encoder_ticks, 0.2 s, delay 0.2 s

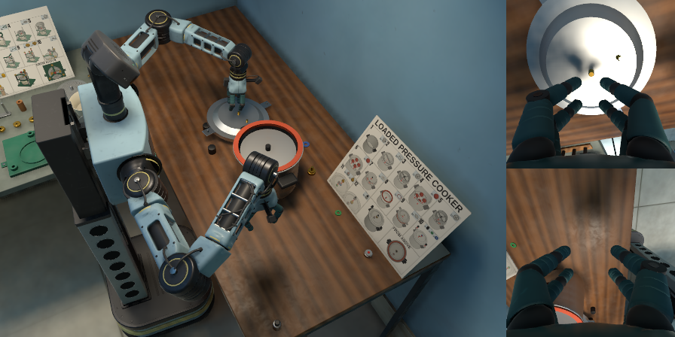R joints 101 89 -79 125 103 -108 -141, 346 -353 228, 0 0 -100, -100 0 0, 53, tips 19 -34 131, 19 35 131, -19 35 131, -19 -34 131. L joints 100 50 -106 98 -80 86 -56, 472 229 101, -11 1 -99, -20 -98 1, 24, tips 19 20 131, 19 -20 131, -19 -20 131, -19 20 131. Torso joints 647. Base. Camera 97 -966 1282, 22 58 -78, 94 -35 0
3202,3058,1151,3471,3225,818,439,53,19,-34,131,19,35,131,-19,35,131,-19,-34,131,3189,2613,846,3158,1135,3027,1416,24,19,20,131,19,-20,131,-19,-20,131,-19,20,131,647,0,0,2048

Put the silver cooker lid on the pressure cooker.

3203,3058,1151,3471,3225,818,439,53,19,-34,131,19,35,131,-19,34,131,-19,-34,131,3142,2613,828,3163,1098,2977,1422,24,19,20,131,19,-20,131,-19,-21,131,-19,21,131,647,0,0,2048
